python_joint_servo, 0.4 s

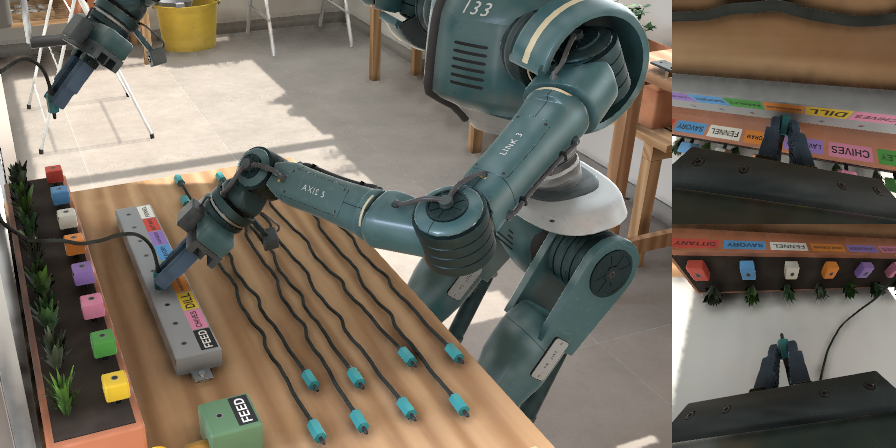R joints 102 30 -95 76 73 -55 37, 690 -128 265, 69 19 -70, -27 96 -1, 14. L joints 63 27 -80 94 28 -62 60, 594 54 48, 69 -17 -71, 24 97 0, 14. Torso joints 360. Base. Camera 767 1131 688, -33 -82 -46, -93 37 0
right.servo_j([1.772, 0.525, -1.651, 1.322, 1.283, -0.964, 0.646])
right.gripper.move(0.014)
left.servo_j([1.101, 0.472, -1.392, 1.633, 0.490, -1.090, 1.055])
left.gripper.move(0.014)
torso.move(0.360)
base.move(0.000, 0.000, 0.000)

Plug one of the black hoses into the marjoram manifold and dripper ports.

right.servo_j([1.771, 0.525, -1.652, 1.323, 1.281, -0.963, 0.648])
right.gripper.move(0.000)
left.servo_j([1.104, 0.472, -1.390, 1.634, 0.493, -1.092, 1.054])
left.gripper.move(0.024)
